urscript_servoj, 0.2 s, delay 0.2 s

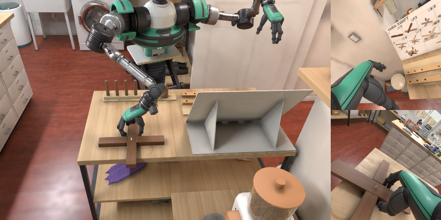R joints 108 37 -123 75 82 -96 150, 560 -346 18, 8 -4 -100, -38 -93 0, 44, tips 14 18 124, 23 77 125, 6 77 125, -10 42 57, -22 41 51. L joints 63 70 -14 112 74 -101 27, 466 359 300, 0 0 -100, -100 0 0, 96, tips 15 12 123, 23 -106 124, 6 -106 125, -10 -40 66, -22 -39 60. Torso joints 229. Base. Camera 1338 -581 757, -71 35 -61, 42 91 3
servoj([1.8862, 0.6432, -2.1441, 1.3094, 1.4248, -1.6738, 2.6229]) # right
rq_move(137) # right
set_thumb([0.014, 0.018, 0.124]) # right
set_index([0.023, 0.077, 0.125]) # right
set_middle([0.006, 0.077, 0.125]) # right
set_ring([-0.010, 0.042, 0.057]) # right
set_little([-0.022, 0.041, 0.051]) # right
servoj([1.0974, 1.2217, -0.2450, 1.9616, 1.2941, -1.7677, 0.4627]) # left
rq_move(0) # left
set_thumb([0.015, 0.012, 0.123]) # left
set_index([0.023, -0.106, 0.124]) # left
set_middle([0.006, -0.106, 0.125]) # left
set_ring([-0.010, -0.040, 0.066]) # left
set_little([-0.022, -0.039, 0.060]) # left
set_torso([0.229])
set_base([0.000, 0.000, 0.0000])

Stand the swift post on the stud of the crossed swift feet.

servoj([1.9132, 0.6602, -2.1364, 1.3462, 1.4240, -1.6973, 2.6227]) # right
rq_move(126) # right
set_thumb([0.014, 0.015, 0.124]) # right
set_index([0.023, 0.078, 0.125]) # right
set_middle([0.006, 0.079, 0.125]) # right
set_ring([-0.010, 0.041, 0.065]) # right
set_little([-0.021, 0.039, 0.058]) # right
servoj([1.0960, 1.2234, -0.2433, 1.9628, 1.2956, -1.7671, 0.4631]) # left
set_middle([0.005, -0.106, 0.125]) # left
set_little([-0.021, -0.039, 0.061]) # left
set_base([0.000, 0.000, 0.0004])
